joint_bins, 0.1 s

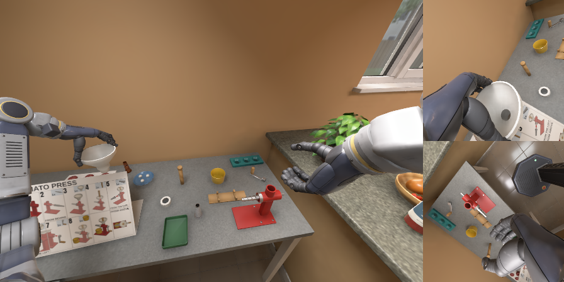R joints 49 100 -33 117 101 -114 -130, 402 -163 504, 87 36 -35, -32 -14 -94, 42, tips 15 18 124, 21 76 125, 4 75 126, -12 76 122, -28 78 109. L joints 62 75 -26 69 67 -104 -30, 505 482 392, 5 -4 -100, -94 34 -6, 96, tips 15 19 118, 21 -109 123, 4 -106 125, -12 -103 123, -28 -101 104. Torso joints 701. Base. Camera 123 10 723, 84 9 -54, 11 -99 0

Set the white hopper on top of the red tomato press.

128 128 128 128 128 128 128 112 128 128 128 128 128 128 128 128 128 128 128 128 128 128 128 119 128 127 129 127 131 131 255 128 128 128 128 128 128 128 128 128 128 128 128 128 128 128 128 128 128 128
